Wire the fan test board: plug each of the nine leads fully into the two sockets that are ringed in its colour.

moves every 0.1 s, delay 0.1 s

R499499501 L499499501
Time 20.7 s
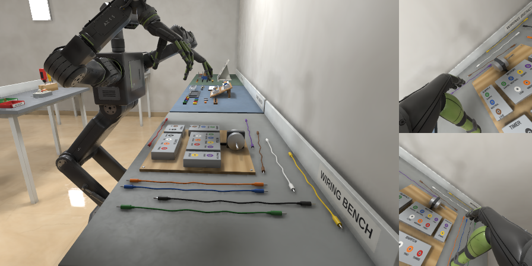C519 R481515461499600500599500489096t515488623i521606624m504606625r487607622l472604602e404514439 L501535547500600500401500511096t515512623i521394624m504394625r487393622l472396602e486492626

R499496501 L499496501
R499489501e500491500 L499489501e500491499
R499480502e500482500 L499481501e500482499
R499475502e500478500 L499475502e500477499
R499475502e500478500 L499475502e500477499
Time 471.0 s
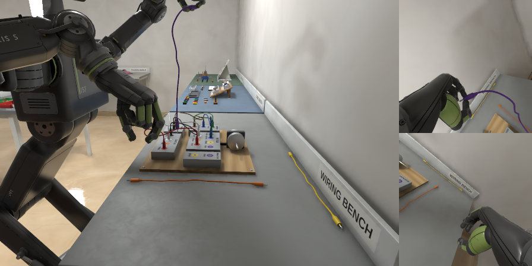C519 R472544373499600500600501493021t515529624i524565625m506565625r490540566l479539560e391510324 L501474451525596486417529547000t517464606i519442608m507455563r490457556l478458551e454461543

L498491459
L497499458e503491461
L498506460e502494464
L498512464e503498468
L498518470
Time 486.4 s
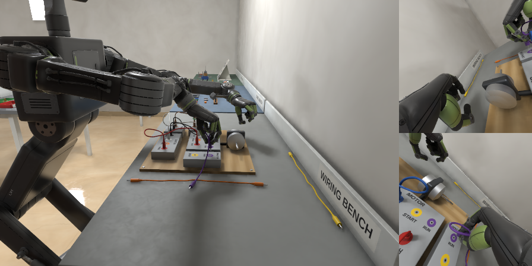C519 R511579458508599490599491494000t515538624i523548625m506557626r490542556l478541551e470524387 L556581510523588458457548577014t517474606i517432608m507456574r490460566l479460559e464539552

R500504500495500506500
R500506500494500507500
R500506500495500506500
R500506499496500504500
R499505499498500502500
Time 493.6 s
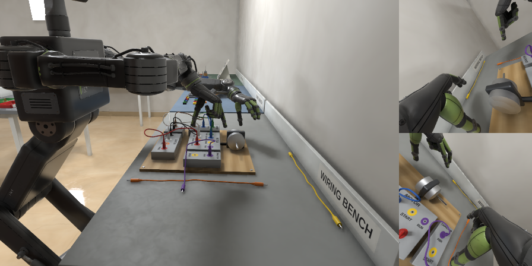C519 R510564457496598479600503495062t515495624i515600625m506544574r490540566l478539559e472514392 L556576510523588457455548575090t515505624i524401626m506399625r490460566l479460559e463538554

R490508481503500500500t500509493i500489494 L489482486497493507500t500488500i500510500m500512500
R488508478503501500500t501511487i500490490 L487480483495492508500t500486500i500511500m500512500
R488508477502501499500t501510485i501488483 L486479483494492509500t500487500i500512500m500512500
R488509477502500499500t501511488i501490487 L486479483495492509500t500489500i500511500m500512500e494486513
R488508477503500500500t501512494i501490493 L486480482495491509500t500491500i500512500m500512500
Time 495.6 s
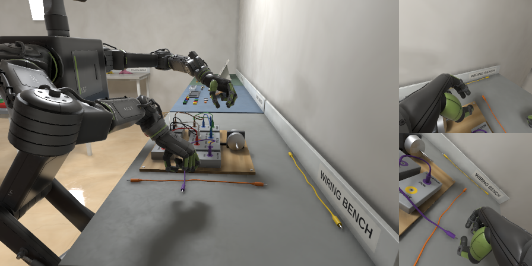C519 R489590414500600499600500494010t517528607i518565608m506543574r490540565l479539559e443528343 L523549468503576435402515514022t515471624i524435625m506434625r490460566l479461560e457515568

R498513497 L484503481495492508500
R499509499 L488502485496494506500
R499505500 L492502491498496504500
L495501496499498502500
hold
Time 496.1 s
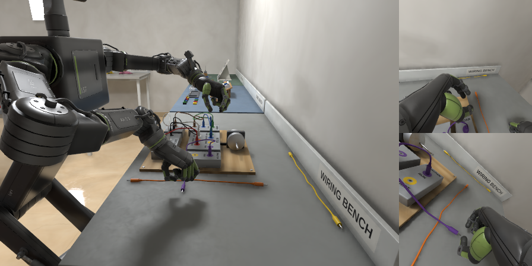C519 R488596413500600500600500494011t517528607i518565608m506543574r490540566l479539559e440531342 L517551460502572430400504502022t515471624i524435625m506434625r490460566l479461560e460520564

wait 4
R500499501 L499500501
hold
hold
hold
R499501502
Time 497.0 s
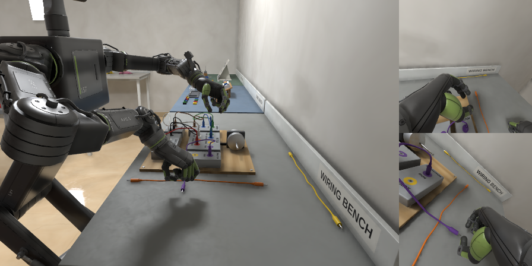C519 R488596413500600500600500494011t517528607i518565608m506543574r490540566l479539559e441531342 L517551460502571430400504502022t515471624i524435625m506434625r490460566l479461560e460520564

R499504503
R499508505
R500511506
R500512506e505506506
R499512505501500500500e504504505
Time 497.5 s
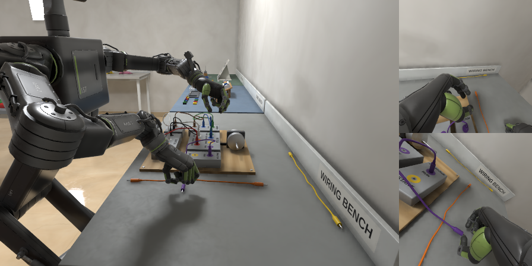C519 R489600416500600500600500494011t517528607i518565608m506543574r490540566l479539559e442533344 L517551460502571430400504502022t515471624i524435625m506434625r490460566l479461560e460520564

R499510502
R499508501500500500500
R499505500 L499499500
R499503500
hold
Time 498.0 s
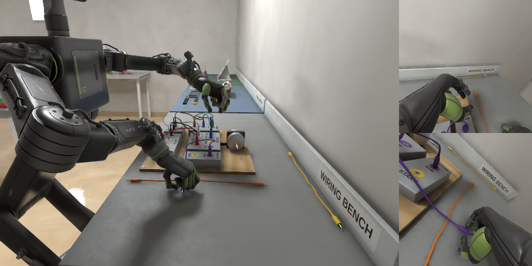C519 R489605417500600500600500494011t517528607i518565608m506543574r490540566l479539559e443536346 L517551460502571430400504502022t515471624i524435625m506434625r490460566l479461560e460520564

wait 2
Rt500505500i500495500
hold
Ri500495500
Rt500502500i501495500
Ri501495500
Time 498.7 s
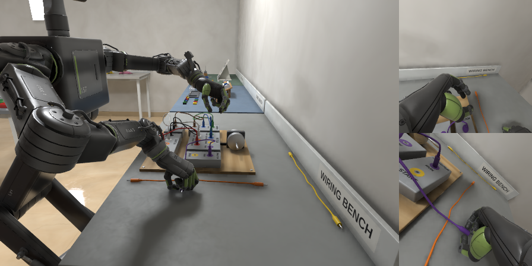C519 R489605417500600500600500494004t517533607i518561608m506543574r490540566l479539559e443536346 L517551460502571430400504502022t515471624i524435625m506434625r490460566l479461560e460520564

Rt500498500i501494500
Ri500499499
Rt500503498i500497498m500500499r500500499l500500499
Rt501509496i501495496m500500497r500500497l501500497
Rt501510495i501491495
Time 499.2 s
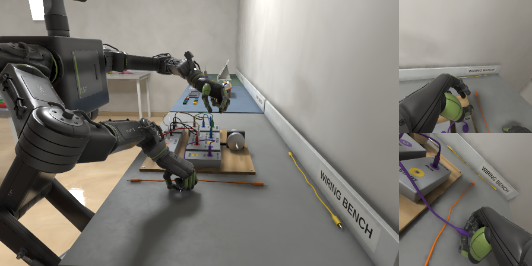C519 R489605417500600500600500494002t517532607i519556608m506543574r490540566l478539559e443536346 L517551460502571430400504502022t515471624i524435625m506434625r490460566l479461560e460520564

R499497500i502491495m500500497r500500497
R499494500t501509496i502490495m500500497r500500497l501501498
R500488501m500500497l501500498
R500482501501500501500i502490494m500500497r500500497l500500498
R502475502504499502500m500500497r500500497l500500498
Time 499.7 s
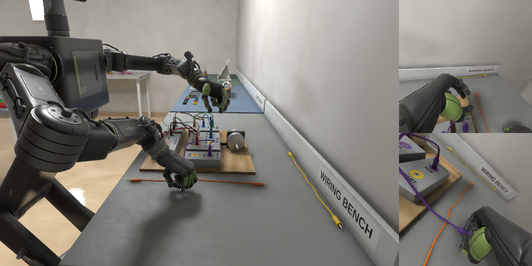C519 R489604416500600500600500494000t518534606i519556608m506544570r490540562l479540556e443535346 L517551460502571430400504502022t515471624i524435625m506434625r490460566l479461560e460520564

R505470504507498504500 L499499499
R509468506511497507500m500500497r500501498l500501498 L499497493e505496495
R513467510514497509500 L499494485
R517467513515496510500e503480497 L499491476
R520469515515496510500i499490494m500501498r499501499l500501499 L499488468
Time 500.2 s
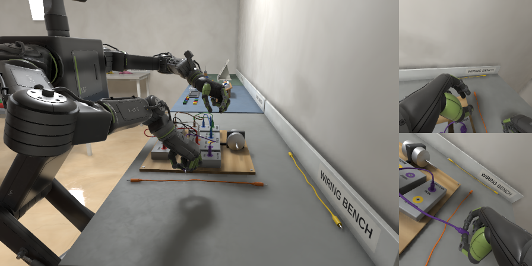C519 R492588420490598516599511499000t518535606i522555608m506544565r491540558l479540552e442527342 L517550457502571430400504502022t515471624i524435625m506434625r490460566l479461560e462519562

R522471518516496510500 L499490466
R522474520516496510500 L499496470
R523475520516496510500i500490493m500501499r500501499l500501499 L499502481
R524476521516496510500 L500508494
R523476522516497510500 L500512504
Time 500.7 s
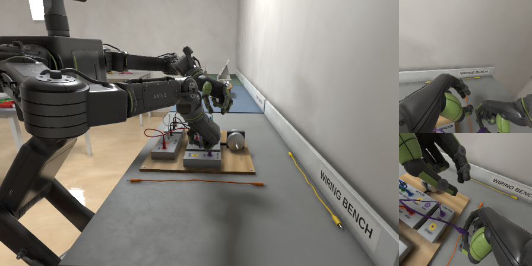C519 R504573430470586541595528512001t517534606i520555608m506545563r490541557l478541551e448521346 L517548441502572430400504502022t515471624i524435625m506434625r490460566l479461560e470520549

R521478521515497510500r500502499 L499512508e496504507
R517481516512497508500 L499510508
R511486511509498505500 L499506506
R505491506505499503500 L499504503
R501495502502500501500
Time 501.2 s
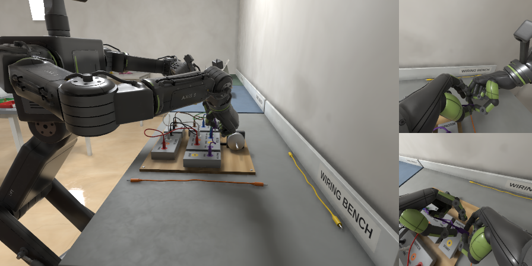C519 R515562440454568558589538525001t518534606i519555608m506545562r490543556l478542551e456524356 L518554444502571430400504502022t515471624i524435625m506434625r490460566l479461560e469523551

hold
hold
hold
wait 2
R499500501
hold
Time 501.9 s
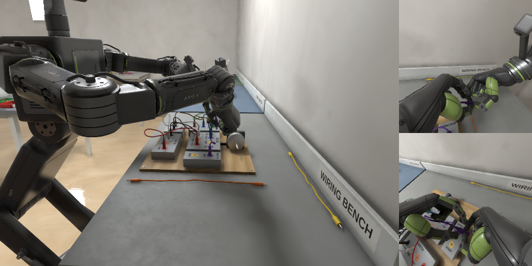C519 R515561441454566559589539526001t518534606i519555608m506545562r490543556l478542551e456524356 L518554444502571430400504502022t515471624i524435625m506434625r490460566l479461560e469523551

hold
R498499500
hold
R499499500 L498499500
L497501500498500499500
L496503500496499499500
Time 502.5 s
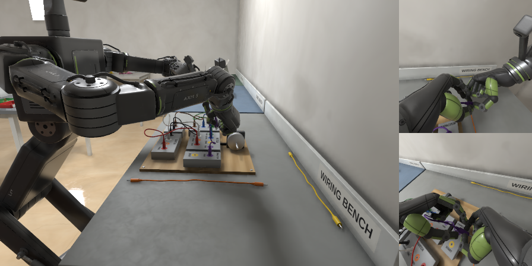C519 R515561441454566559589539526001t518534606i519555608m506545562r490543556l478542551e456524356 L517554444502571430400504502022t515471624i524435625m506434625r490460566l479461560e469523551

L495504501494498499500
L496504501495498498500
L497502501497499499500
hold
hold
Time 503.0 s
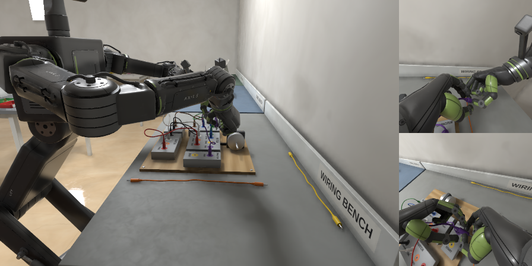C519 R515561441454566559589539526001t518534606i519555608m506545562r490543556l478542551e456524357 L516556444505566425400506499022t515471624i524435625m506434625r490460566l479461560e466529553

hold
Lt500496500i500502500m500503500
Lt500495500i500504500m500504500
Lt500495500m500504500
Lt500495500i500504500m500504500
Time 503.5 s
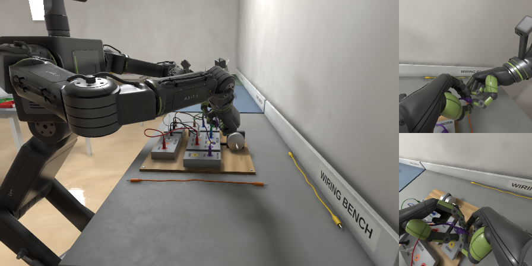C519 R515561441454566559589539526001t518534606i519555608m506545562r490543556l478542551e456524357 L516556444505566425400506499016t515468624i524437625m506437625r490460566l479461560e466529553

Lt500496500i500504500m500504500
Lt500496500i500504500m500504500
Lt500496500i500504500m500505500
Lt499500500i500504500m500505500
Lt500499499i499501500m499500500
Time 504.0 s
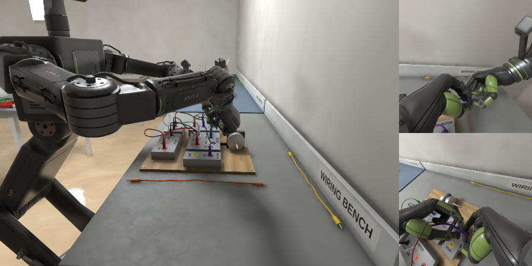C519 R515561441454566559589539526001t518534606i519555608m506545562r490543556l478542551e456524357 L516556444505566425400506499006t515464625i524442625m506443625r490460566l479461560e466529553

Lt501491497i499503499m500503498r500500499l500500499
Lt502483495i498506498m500506497r500500497l500500497
Rt500508497i502489492 Lt501483495i499507498m500507497l501500497
L499499500t501486496r500500497
Lr500500497l501499498
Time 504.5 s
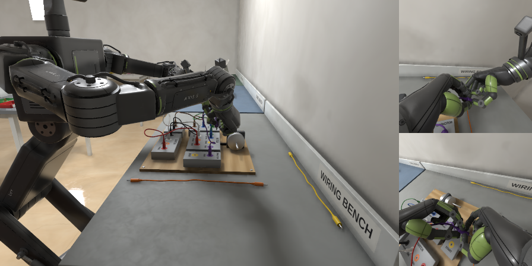C519 R515561441454566559589539526001t518535606i521555608m506545562r490543556l478542551e456524357 L516556444505566425400506499003t515461624i524443626m507444625r490460564l479461557e466529553

Lt501484494i498508497m499506497l500500498
Lt502482493i498509497m499507497r500500497l500500498
Lt502480492i497510496m499507497r500500497l500500498
Ll500499498
Rt502508497 Lm500505498r500499497l500499498
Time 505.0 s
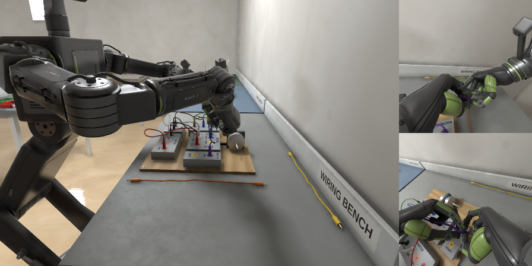C519 R516561441454566559588539526000t517535606i523555608m506545562r490543556l478542551e456524357 L516556444505566425400506499000t515461624i524443626m505448623r491460560l479460554e466529553

Rt502507497 Li498510496l500499498
Rt501503499i498495497
Rt500499500i500501500 Lr499499499l500499499
Rt500497500i501503500
Rt499494502i501505500
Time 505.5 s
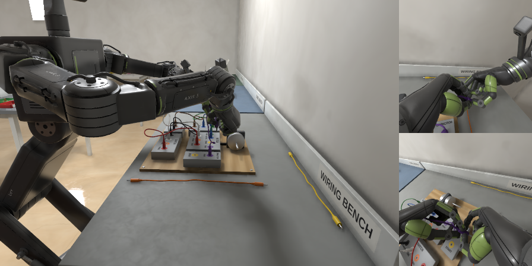C519 R515561441454566559588539526001t518534606i523556609m506545562r490543556l478542551e456524357 L516556444505566425400506499000t515460624i524443626m505448624r490459557l478459552e466529553

Rt499489501i500512499m500499504r500498504l500498503 Lr500499499l500500499
Rt500494501i497513499m500498507l500499503
Rt500498499i496508500m500499508r500498507l501498506
Ri495501500m500499507r500500504l500500504
R499498499i497498500m500500505r500500504l500500503
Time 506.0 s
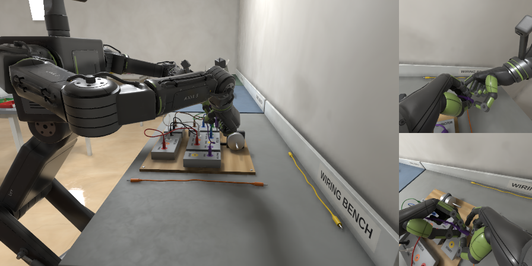C519 R515561441454566559588539526016t517526607i521570608m506544569r490541560l478540554e456524357 L516556444505566425400506499000t515460624i524442626m505448624r490458556l478458551e466529553

R500497497i498498500l500500502
R502496495r500500502
R504494492m500500501r500500502 L499499501501500500500
R504493491l500500501 L498500505504500500500
R504493490r500499501 L498502510508500499500
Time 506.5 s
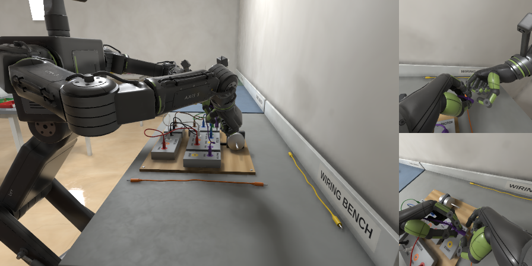C519 R517559438454566559589539526014t517527607i517568608m506543574r490541565l478540558e456524356 L516556444505567426400506499000t515460624i524442626m505448624r490458556l478458551e467529553

R504493489500499499500r500499501 L498502516512500499500
R505494486500499498500l501499501 L497503520515500500500
R505497483499498495500 L497502522517500499500
R504500479498497493500e495497493 L497502522518500499500e502478502
R502504477498496492500 L497502522518500500500
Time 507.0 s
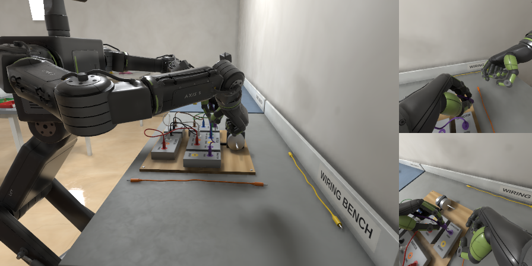C519 R520557430456569557590534528014t517527607i517568608m506543574r490540566l479539560e455523354 L515559455506583445400507501000t515460624i524442626m505448624r490458556l478458551e467521555

R501508477498496491500 L497503522518500500500
R499513479497496490500 L497504521517500499500
R498514479497496490500 L498504521517500499500
R496517481498496490500 L498507520518500500500
R495518482498496490500 L498509519518500500500
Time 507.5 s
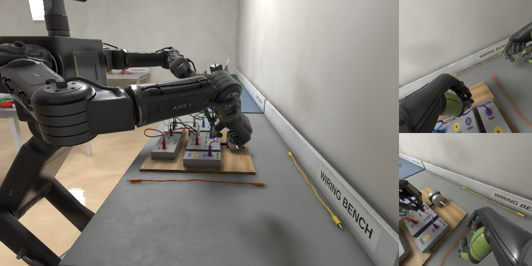C519 R521564418465579551592519534014t517527607i517568608m506543574r490540566l479539560e449525348 L514562468507597475400508503000t515460624i524442626m505448624r490458556l478458551e467513556

R495518482498496491500 L498512517517500499500e505492492
R495517482498496491500 L498516515517500499500e507494488
R496517482497496491500 L498518510514500500500
R496516483497496491500 L498521506511500500500
R497512487498497493500 L499521504
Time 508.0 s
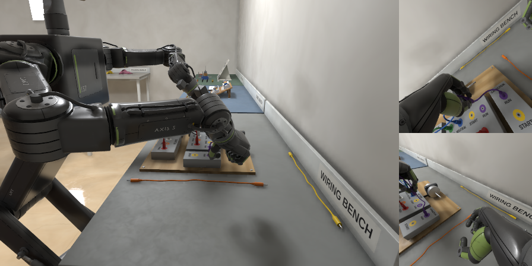C519 R519575407475586545591505540014t517527607i517568608m506543574r490540566l479539560e441529343 L514571476507600504400507506000t515460624i524442626m505448624r490458556l478458551e470510551

R498507491499498495500 L499519502503500500500
L499515502501500500500
L499510501
R499499501 L499505501
hold
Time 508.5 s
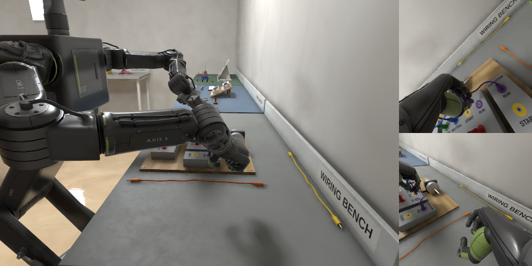C519 R519578404480588543590500543014t517527607i517568608m506543574r490540566l479539560e438531341 L514580477507599509400506506000t515460624i524442626m505448624r490458556l478458551e471515549

hold
hold
hold
hold
R499498502 Lt501484494m500504498r500499499
Lt501488496i498508497m500502499
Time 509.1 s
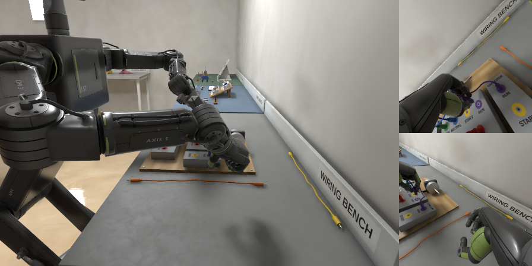C519 R519578404479588543590500543014t517527607i517568608m506543574r490540566l479539560e438531341 L514580477507599509400507506000t515459624i525442626m505448624r490458556l478458551e471515548

hold
Li498509497
hold
L499500501499500500500
L498501501498500500500
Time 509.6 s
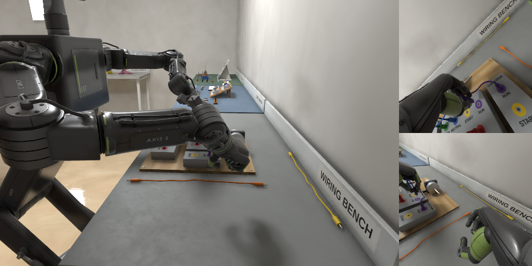C519 R519578404479588543590500543014t517527607i517568608m506543574r490540566l479539560e438531341 L514580477507599508400507506000t516459624i525441626m505448624r490457555l478458551e471515548

L497502501496500500500
L497504502493500501500
L497505503493500501500
L497505502495500501500
L498505501e499500503
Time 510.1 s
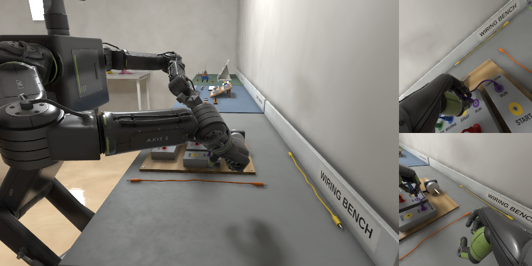C519 R519578404480588543590500543014t517527607i517568608m506543574r490540566l479539560e438531341 L513582477506600499400506506000t516459624i525441626m505448624r490457555l478458551e469517552

L499505501499500500500
L499504501
L499503501t501487495m500503498
L499503502500500501500t501485494i497510496m500504497
Lt501483493i497511496m500505497
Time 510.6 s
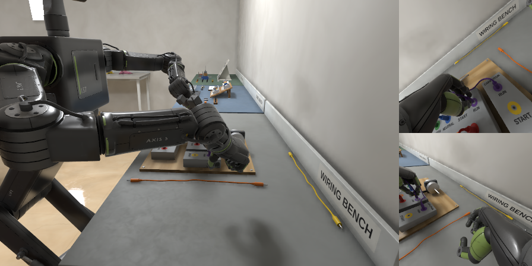C519 R519578404480588543590500543014t517527607i517568608m506543574r490540566l479539560e438532341 L512584477506600498400506506000t516459624i525441626m505448624r490457555l478458551e468518553

Li497512496
Lt502483493
hold
hold
L498503501
L498505502
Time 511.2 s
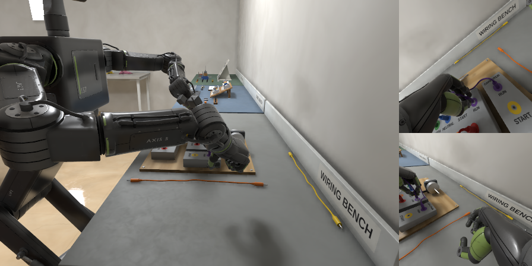C519 R519578404480588543590500543014t517527607i517568608m506543574r490540566l479539560e438532341 L513584477505600497400505506000t516458624i525441626m505448623r490457555l478458550e468518553

L497508502501500501500
L497509502
L496511502501500502500
L496512503
L497512503
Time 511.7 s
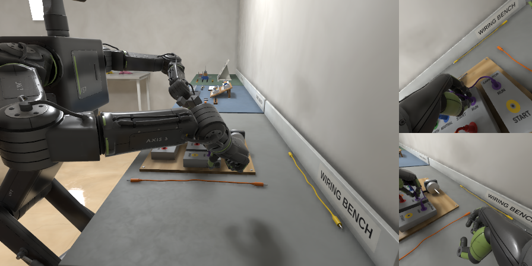C519 R519578404480588543590500543014t517527607i517568608m506543574r490540566l479539560e438532341 L512586477505600498400505506000t515457623i525441626m505449623r490457555l478458550e468519553

L498510503
hold
L497509504
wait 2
L498507503
L498506503
L498504502
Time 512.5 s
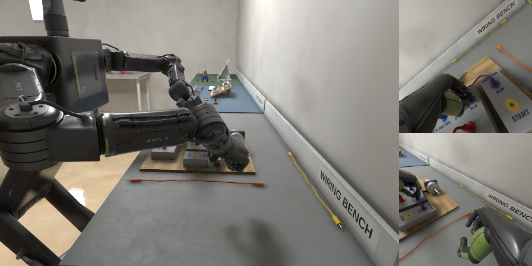C519 R519578404480588543590500543014t517527607i517568608m506543574r490540566l479539560e438532341 L512587477505600498400505506000t516457623i525441626m505449623r490457555l478458550e468520553

L499502502
L499501501
L499501501
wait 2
L499501501t499506500i500496500m501496500r499501503l501501503
Lt500505499
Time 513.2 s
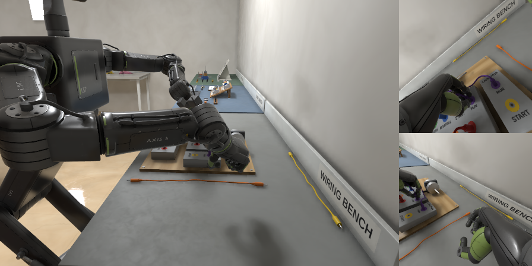C519 R519578404480588543590500543014t517527607i517568608m506543574r490540566l479539560e438532341 L512587477504600498400504506000t515457623i525441626m505449623r490457555l478458550e469520552

Lt501504499r499501503
Lt500507500i500496500m501496500r499501504l500501503
L499499500t498509501i501497500m500496500l501501503
Lt498507501i501499500m500495500r499500504l501500503
Li500502500m499493502r499500504l501500503
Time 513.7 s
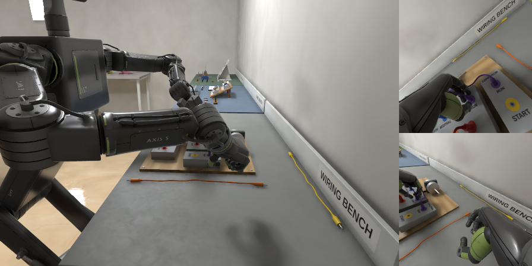C519 R519578404479588543590500543014t517527607i517568608m506543574r490540566l479539560e438532341 L512587478503600499400503506010t515465623i525434626m506446621r489459561l478460555e469520552

Lm499492503r500500504l501500503
Lm499492503r500500504l501500503
Li500501500m500492503r500500504l501500503
Lt499501501i499500500m500496502r500500504l501500503
Li498499500m500499501r500499504l501500504
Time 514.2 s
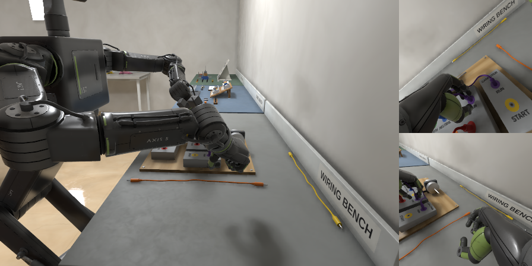C519 R519578404479588543590500543014t517527607i517568608m506543574r490540566l479539560e438532341 L512587477503600499400503506018t514469623i525436626m505436624r489459567l479460560e469520552

Lt499501501i498498500m499501500r500499504l501499504
Li498498500m499502500r500499504l501499504
Li498499499r500499504l501499504
L499499502i498499499r500499504l501499504
Li499500499r500499504l501499504
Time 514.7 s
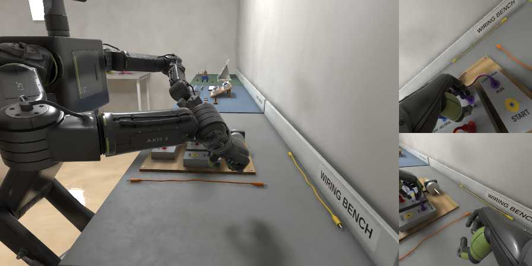C519 R519578404480588543590500543014t517527607i517568608m506543574r490540566l479539560e438532341 L512587477503600499400503506021t513470624i523434626m504435625r489457573l479460566e469520552

Li499500500r500498504l501499504
Lr500498504l501498504
Li499501500r500498504l501498504
Li500501500r500498504l501498504
L499498501r500498504l500498504
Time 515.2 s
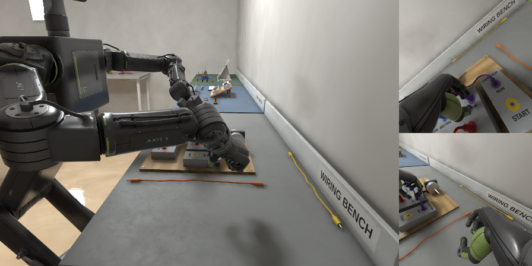C519 R519578404480588543590500543014t517527607i517568608m506543574r490540566l479539560e438532341 L512587477503600499400503506021t513470624i521434626m504436625r489454580l480458572e469520553

L499497501i501502500r500497504l500498504
L499496501i501502499r500497504l500498504
L500495500i500501499r499497504l500498504
L500495500i500500499r499497504l500498504
L499495501i499500500r499497504l500498504
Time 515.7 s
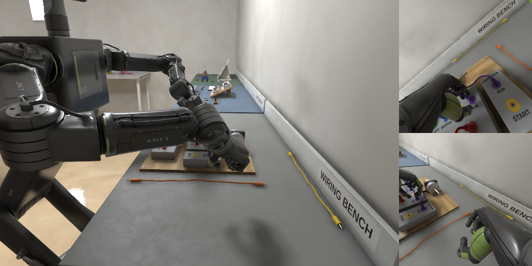C519 R519578404479588543590500543014t517527607i517568608m506543574r490540566l479539560e438532341 L512586478503600499400503506020t513470624i522435625m504436625r489450587l480456579e469519553

L499494501r499498503l500497504
L500494501r500499503l500497504
L500495500r500499503
L499495500l500497503
L499495500r500499502l501497503
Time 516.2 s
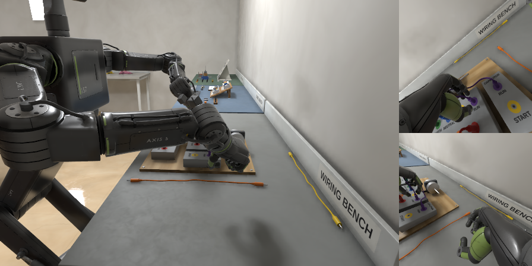C519 R519578404480588543590500543014t517527607i517568608m506543574r490540566l479539560e438532341 L512584477503600499400503506021t513470624i521435625m504436625r488447592l477454585e469518553

L499495501r500500502l502495503
L499495501l502495503
L500495501r501500502l502496503
L500495501r501500502e501494499
L500495500l503498502
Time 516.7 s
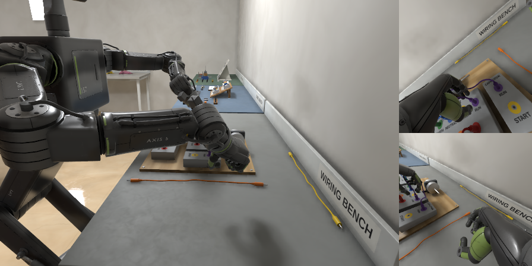C519 R519578404480588543590500543014t517527607i517568608m506543574r490540566l479539560e438532341 L512581477503600499400503506020t513470624i521435625m504436625r488446596l477449589e468517553

L499495500r500500502l502498502
L499494500r500500502
L499495501r500500502l502498502
L500496501r500500502
L500497501r500500502l502499502
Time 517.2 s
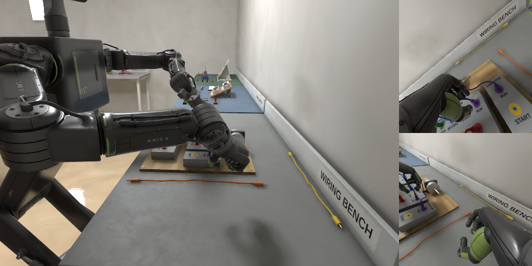C519 R519578404479588543590500543014t517527607i517568608m506543574r490540566l479539560e438532341 L513579477503600498400503506020t513470624i521435625m504436625r488445599l478447592e469515553

Lr500500502l502499502
Lr500499502l502498502
Lr500499502l502498502
Lr500499502l502498502
Lr500499502l502498502
Lr500504501l502502501
Lr500497503l502496502
hold
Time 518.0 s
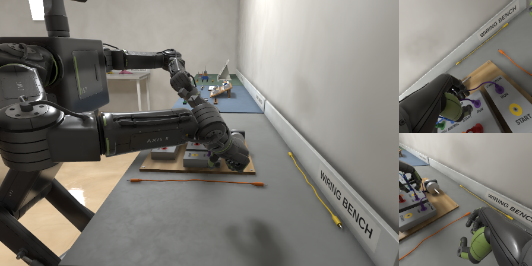C519 R519578404479588543590500543014t517527607i517568608m506543574r490540566l479539560e438532341 L513579477503600499400503506020t513470624i521435625m504436625r488443605l478444598e469514553

Lr500495503l501494502
Lr500498502
Lr500499502l501497501
Lr500499502l501498501
Lr500499502l501498501
Lr500499502l501498501
Lr500499502l501498501
Lr500498502l501498501
